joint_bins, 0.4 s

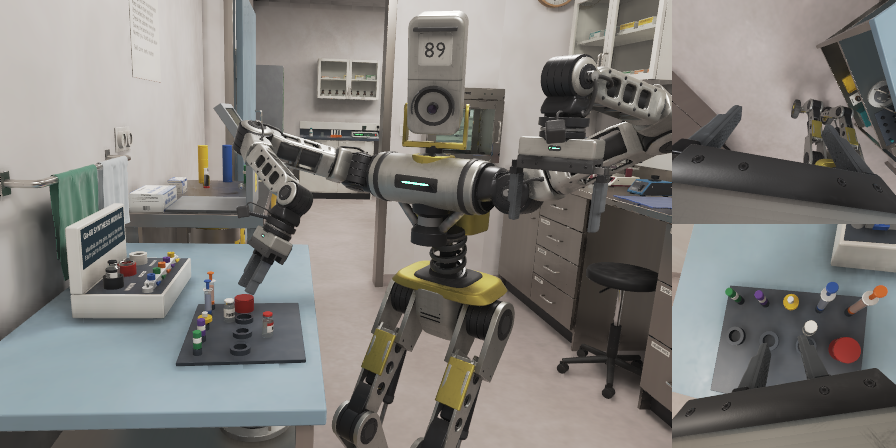R joints 111 35 -119 116 -113 74 107, 476 -162 904, 47 -18 -86, -35 -94 0, 39. L joints 5 120 15 104 124 -101 20, 325 397 1119, 0 0 -100, 0 -100 0, 110. Torso joints 356. Base. Camera 1135 682 1268, -72 -66 -21, -68 74 3

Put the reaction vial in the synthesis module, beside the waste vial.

120 125 125 128 119 126 135 90 128 128 128 128 128 128 128 255 128 128 128 128
